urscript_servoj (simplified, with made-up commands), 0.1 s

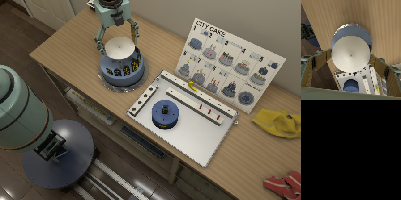R joints 26 30 130 -7 21 -85, 520 -261 199, -5 -3 -100, 91 -41 -3, 141. Torso joints 220. Base. Camera 18 -824 1044, 37 30 -88, 58 -81 -3
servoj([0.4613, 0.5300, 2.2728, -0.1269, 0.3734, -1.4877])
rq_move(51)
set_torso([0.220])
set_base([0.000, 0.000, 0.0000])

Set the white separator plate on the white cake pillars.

servoj([0.4782, 0.5589, 2.3093, -0.0092, 0.2745, -1.5886])
rq_move(55)
set_base([0.000, 0.000, -0.0002])
